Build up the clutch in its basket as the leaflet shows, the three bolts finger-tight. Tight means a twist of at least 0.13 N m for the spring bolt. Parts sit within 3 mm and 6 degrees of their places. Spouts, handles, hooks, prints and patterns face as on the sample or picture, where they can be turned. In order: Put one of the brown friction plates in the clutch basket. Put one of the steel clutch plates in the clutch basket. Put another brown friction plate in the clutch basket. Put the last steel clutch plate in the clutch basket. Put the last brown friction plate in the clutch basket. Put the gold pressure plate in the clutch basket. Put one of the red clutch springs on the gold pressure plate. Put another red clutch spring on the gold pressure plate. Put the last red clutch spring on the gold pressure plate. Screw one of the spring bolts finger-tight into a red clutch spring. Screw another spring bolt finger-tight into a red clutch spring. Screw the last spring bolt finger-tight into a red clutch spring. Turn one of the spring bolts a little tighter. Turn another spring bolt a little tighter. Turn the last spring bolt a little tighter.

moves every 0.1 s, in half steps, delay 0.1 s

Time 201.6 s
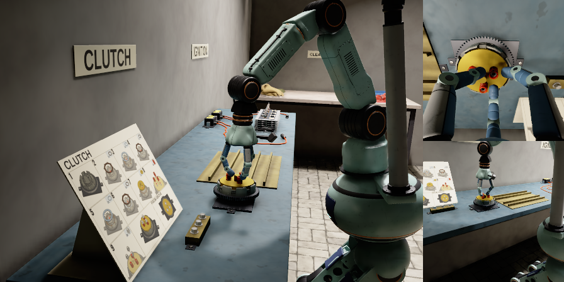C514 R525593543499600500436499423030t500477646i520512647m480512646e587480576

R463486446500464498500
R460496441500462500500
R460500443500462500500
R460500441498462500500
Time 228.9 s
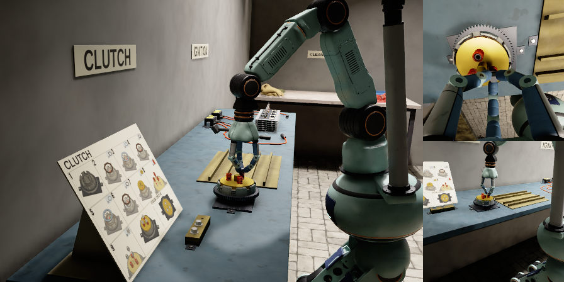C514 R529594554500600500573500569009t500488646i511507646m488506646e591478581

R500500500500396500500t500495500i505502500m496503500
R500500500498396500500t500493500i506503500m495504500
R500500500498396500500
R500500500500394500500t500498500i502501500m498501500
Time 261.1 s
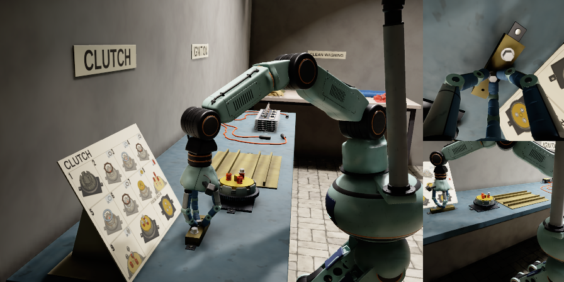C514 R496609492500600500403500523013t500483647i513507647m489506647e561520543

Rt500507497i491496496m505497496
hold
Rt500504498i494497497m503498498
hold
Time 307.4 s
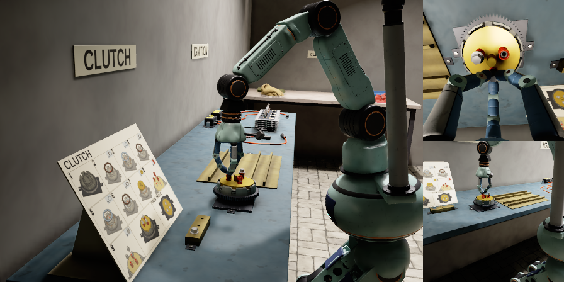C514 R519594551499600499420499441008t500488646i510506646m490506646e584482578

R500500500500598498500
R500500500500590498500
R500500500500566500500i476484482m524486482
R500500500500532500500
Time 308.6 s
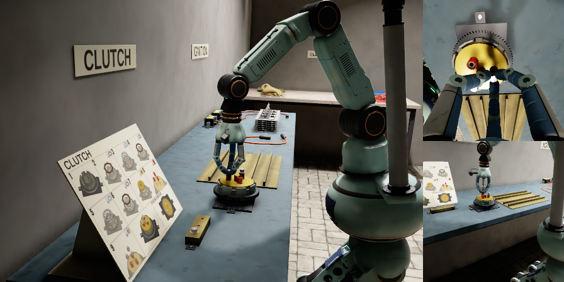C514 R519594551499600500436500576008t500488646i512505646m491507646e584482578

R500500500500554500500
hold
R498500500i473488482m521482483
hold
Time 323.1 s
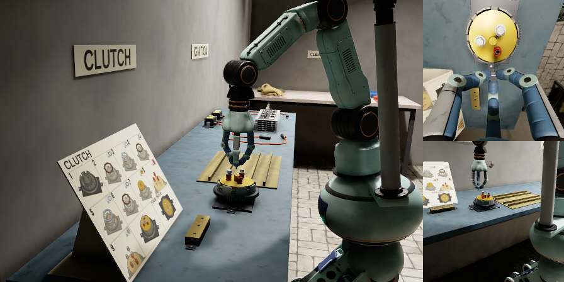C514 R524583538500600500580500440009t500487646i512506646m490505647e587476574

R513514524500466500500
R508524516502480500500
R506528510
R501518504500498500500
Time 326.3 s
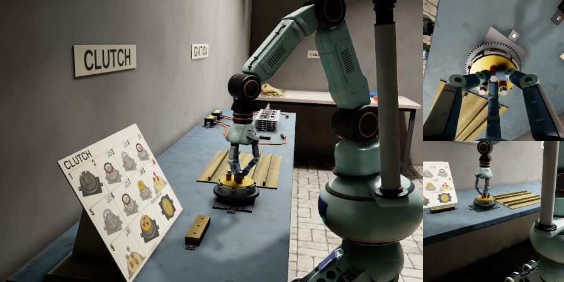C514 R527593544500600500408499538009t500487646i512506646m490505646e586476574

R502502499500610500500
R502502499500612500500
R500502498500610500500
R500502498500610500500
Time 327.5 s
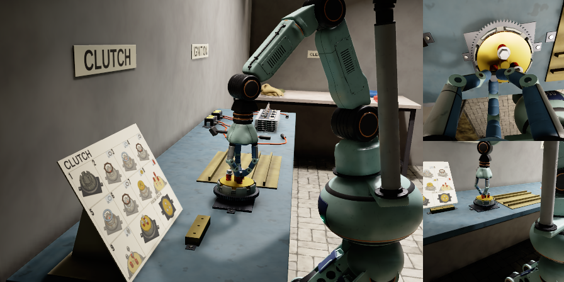C514 R527593544500600500578500563009t500487646i512506646m491505646e586476574

hold
R500502500500486500500t500504498i496499498m502498499
R500502500500468500500t500499500i499500500m501500500
R500502500500436500500t500498500i502501500m498501500
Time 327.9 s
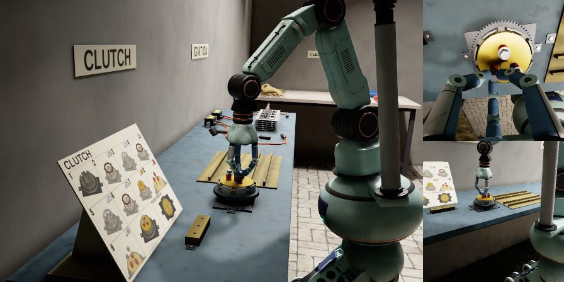C514 R527593544500600500571500570010t500487646i512507646m490505647e586477574

R500502500500406500500t500496500i504501500m497503500
R500502500500394500500t500495500i505502500m493505500
R500500500500392500500t500495500i505503500m493505500
R500498500498394500500t500498500i502502500m495503500
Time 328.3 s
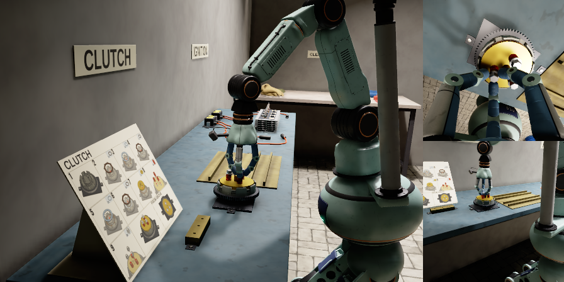C514 R527594544500600500514500599019t500482646i516508646m486508647e586477574

R500500500498396500500i500501500m499501500
R498500500500394500500
R498500500500396500500
R500500500500394500500
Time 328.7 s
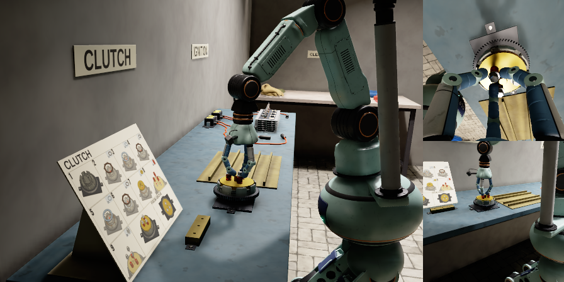C514 R527594544500600500439500580023t500481646i517510646m483510647e586477574

R500500502500394500500
R500500500498394500500
R500500500499394498500
R500500500500394500500
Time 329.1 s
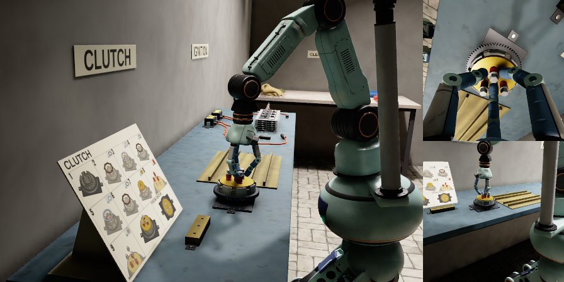C514 R527594544500600500401500512023t500481646i517510646m483510647e586477574

R500500500500394500500
R500500500500394500500
R500500500500394500500
R500500500500392500500
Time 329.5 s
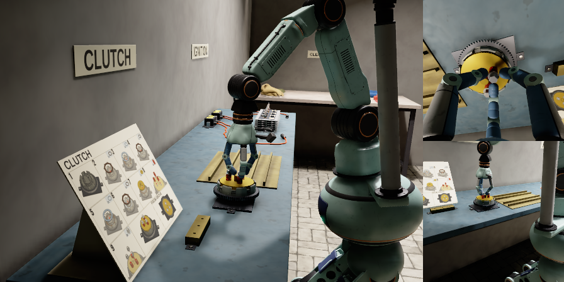C514 R527594544500600500422500438023t500481646i517510646m483510647e586477574

R500500500500392500500
R500500500500396500500
R500500500500394498500
R500500500500392498500
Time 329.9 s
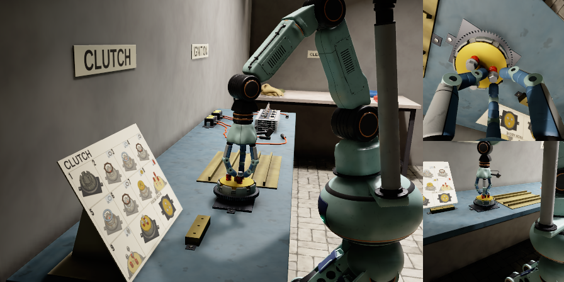C514 R527594544500600500501500400023t500481646i517510646m483510647e586477574

R500500500498396500500
R500500500498396500500
R500500500500396500500
R500500500500402500500
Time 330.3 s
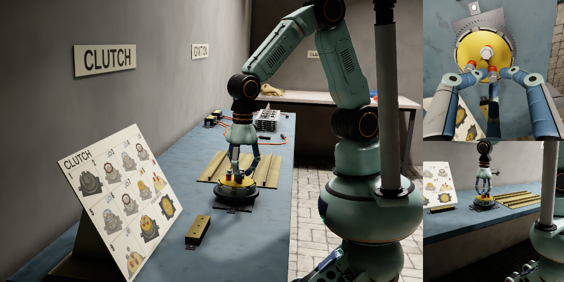C514 R527594544500600500565500424023t500481646i517510646m483510647e586477574

R500500500500416500500
R500500500500452500500
R500500500500482500500
hold
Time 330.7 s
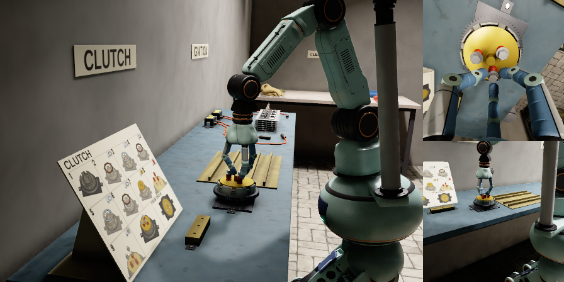C514 R527594544500600500593500464023t500481646i517510646m483510647e586477574

hold
Rt500505500i496498500m504497500
hold
Ri496498500m504497500
Rt500505500i496498500m505497500
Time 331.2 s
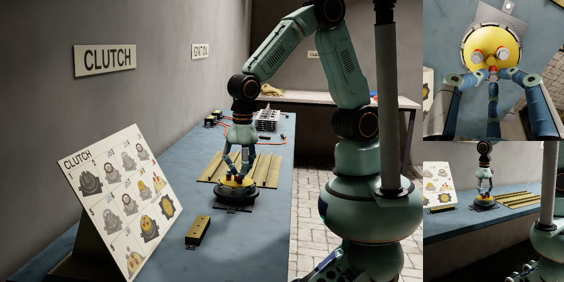C514 R527594544500600500593500464017t500484646i515509646m485508647e586477574

Rt500499500i496498500m505498500
Rt500499500i496498500m505497500
Rt500502499i499499499m502499499
Rt500508497i493496496m508496495
R500502500500506500500m508496495
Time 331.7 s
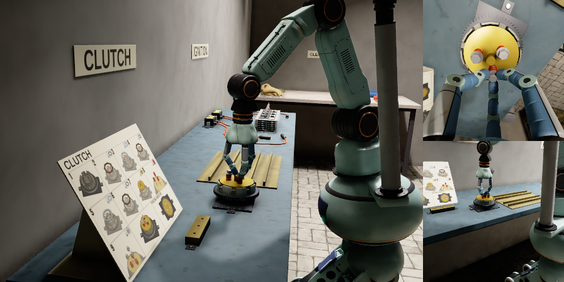C514 R527593544500600500593500464011t500485647i512507647m489506648e586477574

R500500500500530500500i492496496m509495495
R500500500500560500500t500507497i491495495m509494495
R500500500500582500500t500508496i490495494m510494494
R500500500502596500500t500509496i489494494m511493494
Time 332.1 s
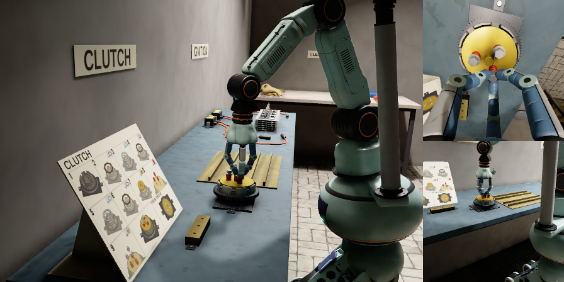C514 R527594544500600500583500443009t500487646i511506646m490506646e586477574

R500500500502600500500t500510495i488494493m511493493
R500500500500602500500t500511495i487493493m512493493
R500500500500604500500t500512494i486493492m513492492
R500500500500604500500t500513494i485492491m514492491
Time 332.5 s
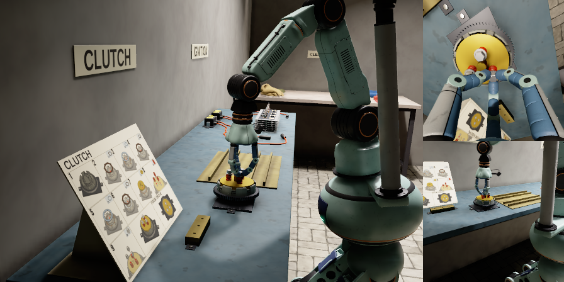C514 R527594544500600500523500403008t500487646i511506646m490506646e586477574

R500500500502602500500t500513493m515491490
R500500500502602500500
R500500500500602500500
R500500500500604500500
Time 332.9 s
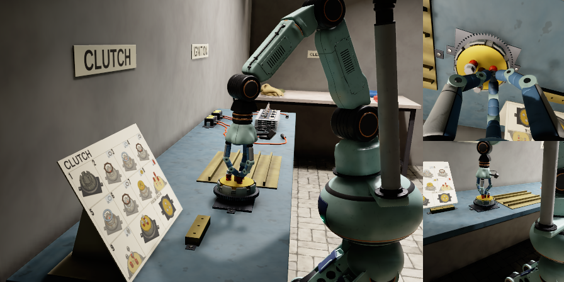C514 R526594544500600500448500415008t500487646i511506646m490506646e586477574

R500502500500604500500
R500502500500604500500
R500500500500604500500
R500500498500602500500
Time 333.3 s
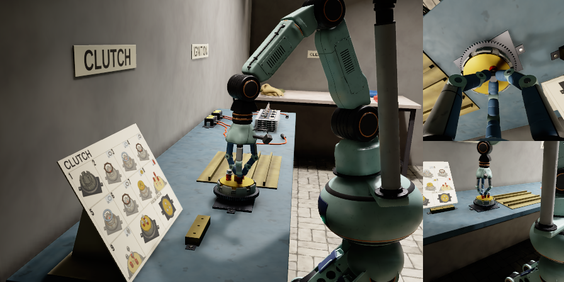C514 R526594544500600500403500476008t500487646i511506646m490506646e585477574

R500502498500602500500
R500502500500604500500m515492491
R500502500500602500500
R500502500500604500500
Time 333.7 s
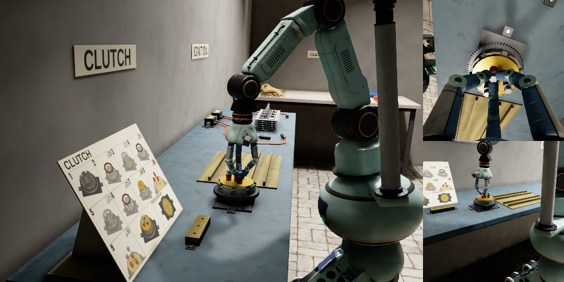C514 R527594544500600500414500551008t500488646i510507646m490506646e585477574

R500502500500602500500
R500502500502602500500
R500502500502604500500
R500502500500604500500
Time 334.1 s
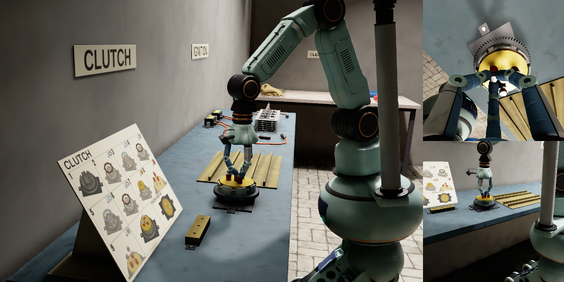C514 R527594544500600500474500597008t500488646i511506646m490506646e585477574

R500502500500604500500
R500502500500602500500
R500502500500594500500
R500502500500580500500
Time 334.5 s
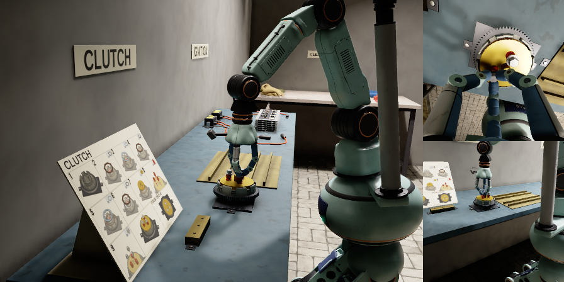C514 R527594544500600500549500587008t500488646i511507646m490506646e585477574

R500502500502548500500
hold
R500502500500502500500
hold
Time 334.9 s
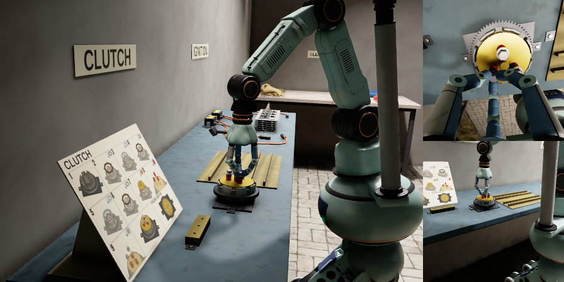C514 R527594544500600500579500561008t500488646i511507646m490506646e585477574

R500502500500496500500t500510495i488494493m511494494
R500502500500486500500t500503498i496498498m504498498
R500502500500468500500t500499500i501500500m499501500
R500500500500436500500t500497500i503501500m497502500
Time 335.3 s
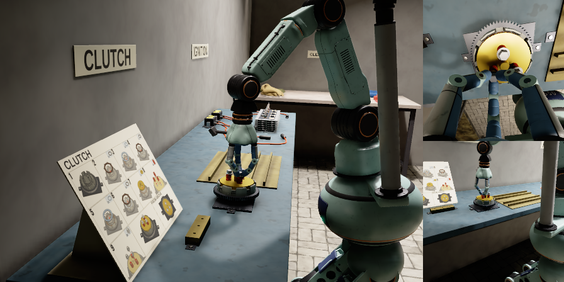C514 R527594544500600500575500567009t500487646i511507646m490506646e585477574

R500500500498408500500t500495500i505502500m496503500
R500500500498396500500t500494500i505502500m495503500
R500500500500394500500t500496500i504502500
R500500500500396500500
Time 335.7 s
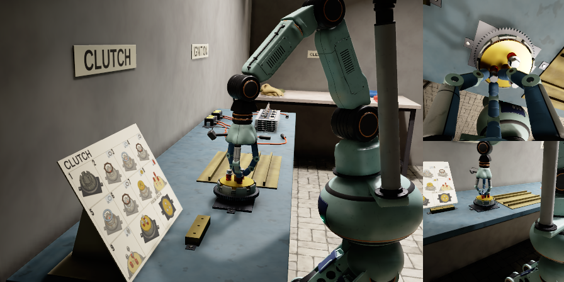C514 R527594544500600500525500597018t500482646i515509646m486508646e585477574

R500500500498394500500
R500500500498396500500
R500500500500394500500
R500500500500392500500
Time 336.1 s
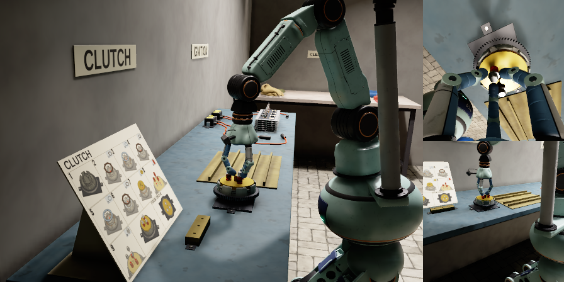C514 R527594544500600500441500581023t500481646i517510646m483510646e586477574

R500500500500394500500
R500500500498394500500
R500500500498394500500
R500500500500394500500
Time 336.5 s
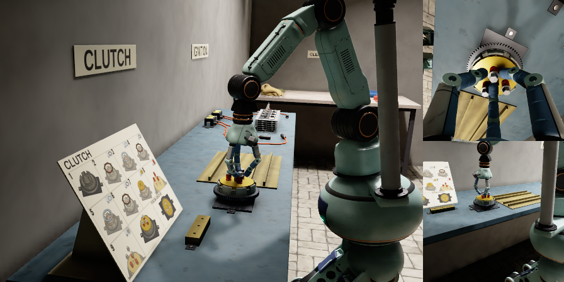C514 R527594544500600500403500523023t500481646i517510646m483510646e586477574

R500500500500394500500
R500500500500396500500
R498500500500396500500
R500500500500394500500
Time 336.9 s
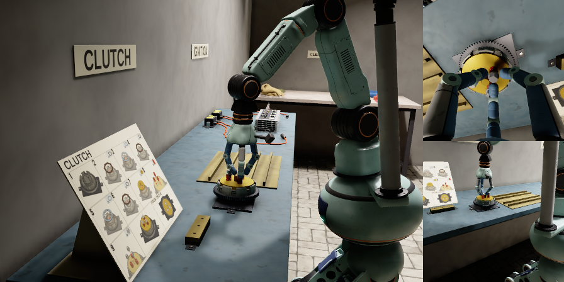C514 R527594544500600500421500438023t500481646i517510646m483510646e586477574

R500500500500394498500
R500500500500394500500
R500500500500394500500
R500500500500394500500
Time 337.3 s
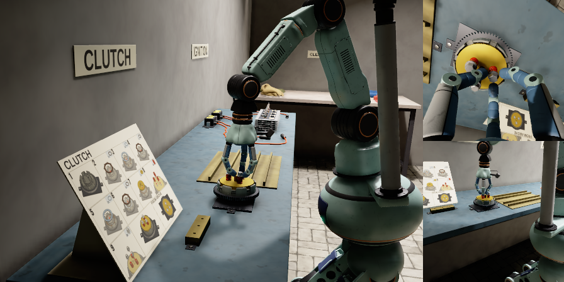C514 R527594544500600500480500402023t500481646i517510646m483510646e586477574

R500500498500394500500
R500500500500396500500
R500500500500396500500
R500500500500402500500
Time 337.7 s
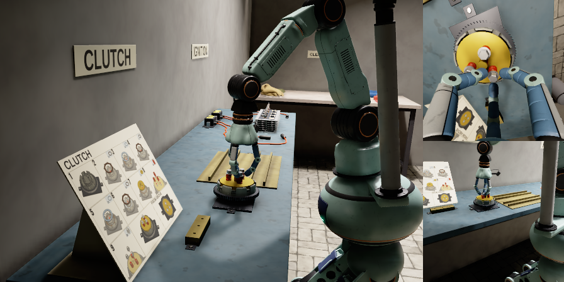C514 R527594544500600500556500417023t500481646i517510646m483510646e586477574

R500500500500418500500
R500500500500452500500
R500500500500482500500
hold
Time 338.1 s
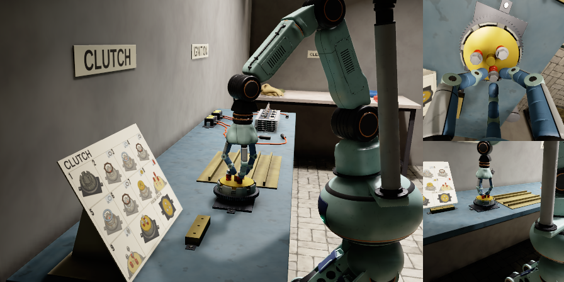C514 R527594544500600500592500462023t500481646i517510646m483510646e586477574

hold
Rt500504500i497498500m504498500
hold
Rt500504500i497498500m504498500
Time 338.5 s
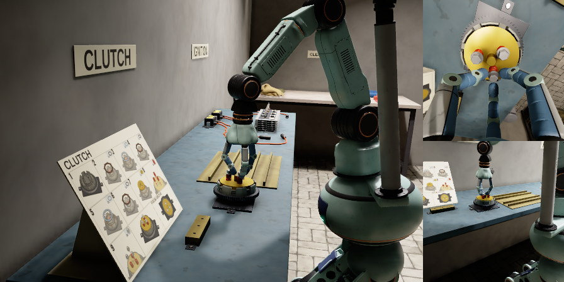C514 R527594544500600500593500463020t500482646i516510646m485509647e586477574

Rt500504500i496498500m504497500
Rt500504500i497498500m504497500
Rt500504500i496498500m504497500
Rt500499500i496498500m500500499
Rt500504498i495497497m506496496
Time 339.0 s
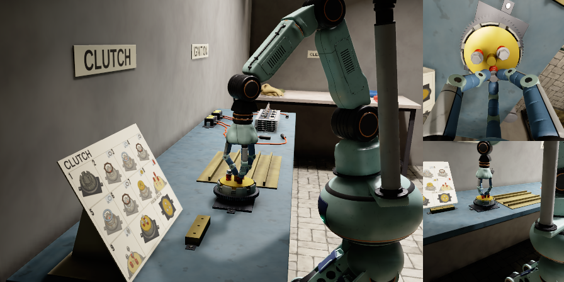C514 R527594544500600500593500463011t500486647i512507647m489507647e586477574

Rt500509495i489493493m512493492
Rt500510495
R500500500500506500500i490494494m511493494
R500500500500530500500
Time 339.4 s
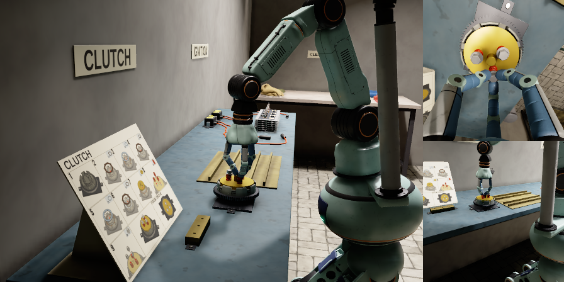C514 R527594544500600500593500462009t500487646i511506646m490506646e586477574

R500500500500558500500
R500500500500582500500
R500500500500596500500i490494494m511493494
R500500500500602500500t500511495i488493493m513492493
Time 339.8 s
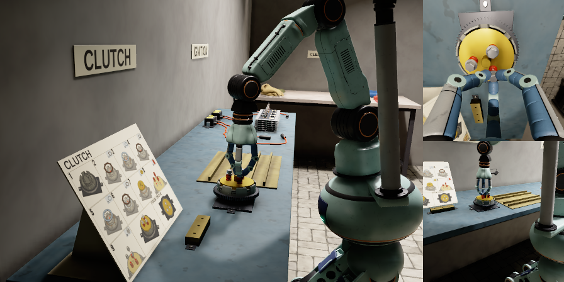C514 R527594544500600500564500423009t500487646i511506646m490506646e586477574

R500500500500602500500t500512494i486492492m514492492
R500500500500602500500i486492491m515491491
R500500500500602500500
R500500500500604500500
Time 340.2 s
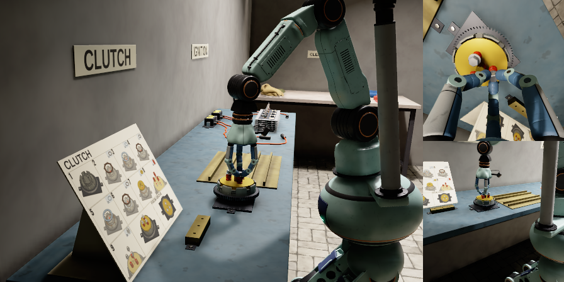C514 R526594544500600500483500402008t500487646i511506646m490506646e586477574

R500500500500602500500
R500500500500602498500
R502500500500600498500
R502500500502602500500
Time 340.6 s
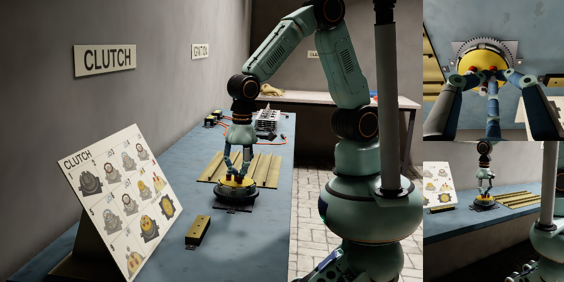C514 R526594544500600500424500434008t500487646i511506646m490506646e585477574

R502500500502602500500
R500500500500602500500
R500502500500602500500
R500502500500602500500
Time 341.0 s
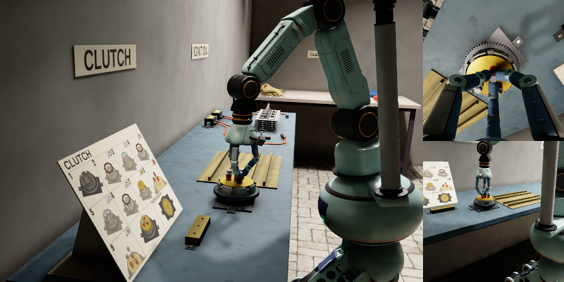C514 R526594544500600500400500506008t500487646i511506646m490506646e585477574

R500500498500600500500
R500500498500602500500
R500502498500602500500
R500502498500604500500
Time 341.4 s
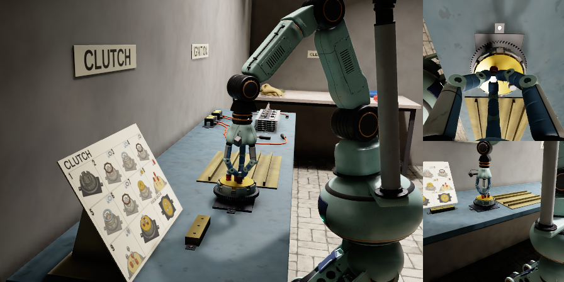C514 R527594544500600500432500574008t500487646i511506646m490506646e585477574

R500502498500602500500
R500502500501602502500
R500502500501602502500
R500502498500602500500
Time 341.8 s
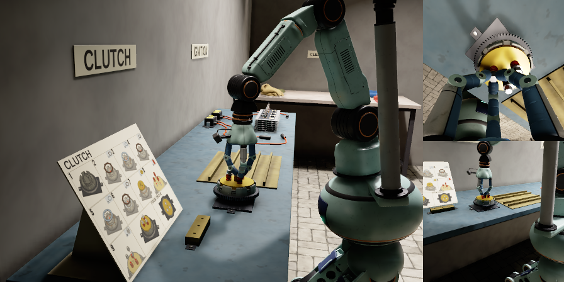C514 R527594544500600500503500600008t500487646i511506646m490506646e585477574

R500502498500602500500
R500502500500594500500
R500502500500580500500
R500502500500546500500
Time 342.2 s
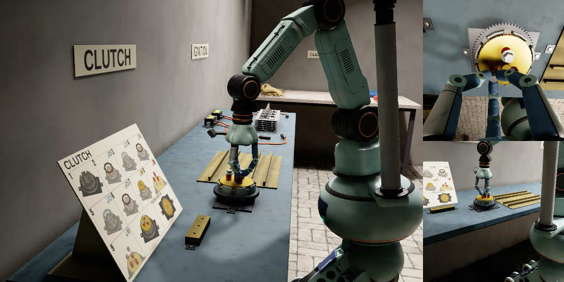C514 R527594544500600500569500572008t500487646i511506646m490506646e585477574

R500502500500516500500
hold
Rt500513493i486491491m513491491
R500502500502496500500t500510495i489493494m510493494
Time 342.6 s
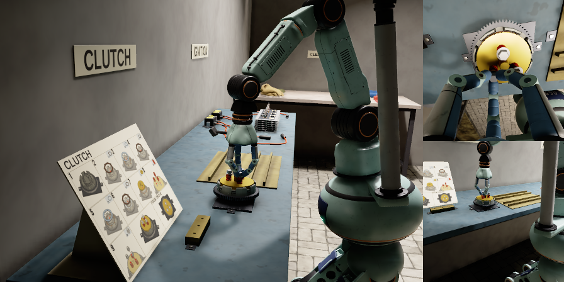C514 R527594544500600499578500562008t500487646i511506646m490506646e585477574

R500500500502486500500t500503498i496498498m504498498
R500500500500470500500t500499500i501501500m499501500
R500502500498438500500t500497500i503501500m497502500
R500500500498408500500t500495500i504502500m496503500
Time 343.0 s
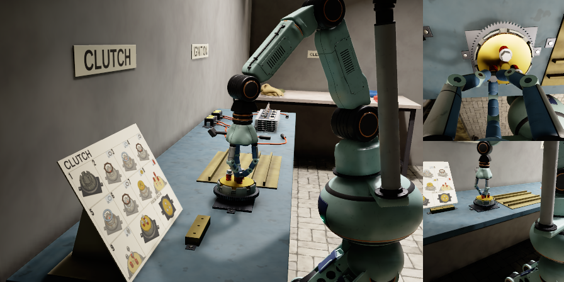C514 R527594544500600500566500575011t500486646i512508646m489506646e585477574

R500500500500396500500
R498500500500394500500
R500500500500394500500m498501500
R500500500498394500500t500499500i501500500m498501500
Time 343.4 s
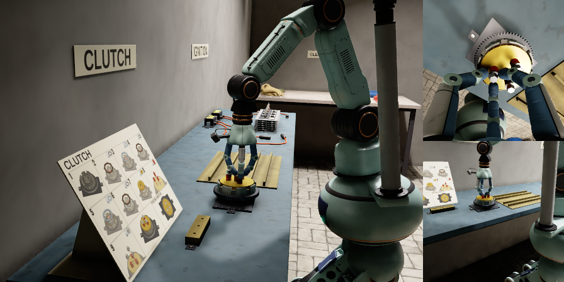C514 R527594544500600500485500599019t500482646i515509646m485509646e585477574

R500500500498394500500
R500500500500396500500i501501500
R500500500500396500500
R500500500498394500500
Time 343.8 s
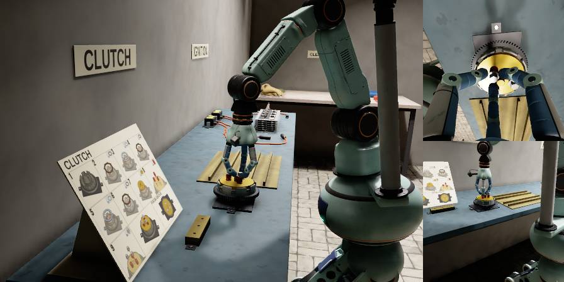C514 R527594544500600500425500567021t500481646i516509646m484509646e585477574

R500500500498394500500
R500500500500392500500
R500500500500394500500
R500500500500394500500
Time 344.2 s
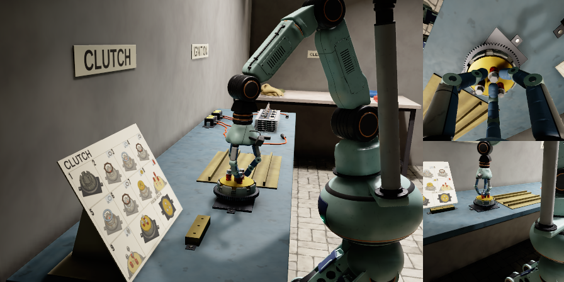C514 R527594544500600500400500492022t500481646i516510646m484509646e586477574

R500500500500396500500
R500500500500396500500
R500500500500394500500
R500500500500394500500
